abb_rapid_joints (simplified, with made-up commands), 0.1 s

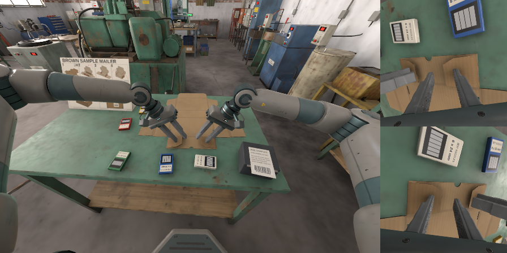R joints 81 41 -79 117 -87 69 -105, 534 -53 36, 1 49 -87, 1 87 49, 43. L joints 104 39 -109 116 105 -48 69, 534 56 35, -1 -48 -88, 1 88 -48, 42. Torso joints 553. Base. Head 1 43. Camera 137 1 483, 73 1 -69, 2 -100 0
T_ROB_R: MoveAbsJ [80.8,40.7,-78.8,116.9,-86.7,69.0,-105.1], v10, fine, tool0;
T_ROB_R: g_MoveTo 42.6;
T_ROB_L: MoveAbsJ [103.9,39.4,-109.5,116.3,105.4,-48.4,68.6], v10, fine, tool0;
T_ROB_L: g_MoveTo 42.0;
Set_torso [553.3];
Set_base [0.0,0.0,0.0];
Set_head [0.9,43.2];

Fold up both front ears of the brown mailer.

T_ROB_R: MoveAbsJ [80.4,40.6,-78.8,116.8,-86.9,68.4,-105.1], v30, fine, tool0;
T_ROB_R: g_MoveTo 42.7;
T_ROB_L: MoveAbsJ [103.4,39.5,-109.3,116.1,105.5,-47.9,68.2], v30, fine, tool0;
T_ROB_L: g_MoveTo 42.3;
